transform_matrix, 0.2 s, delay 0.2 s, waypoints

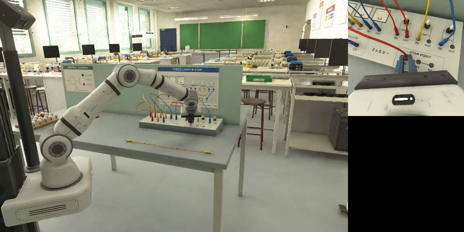R 747 293 73, 23 62 -76, 94 -33 1, 10. Base. Camera 260 -1012 525, 27 92 -29, 96 -29 -3
matrix: 0.238 0.945 0.225 0.747 0.717 -0.327 0.615 0.293 0.655 0.015 -0.756 0.073; gripper: 0.010
base: 0.000 0.000 0.000

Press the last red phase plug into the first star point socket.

matrix: 0.246 0.945 0.214 0.747 0.719 -0.326 0.614 0.293 0.650 0.003 -0.760 0.061; gripper: 0.000
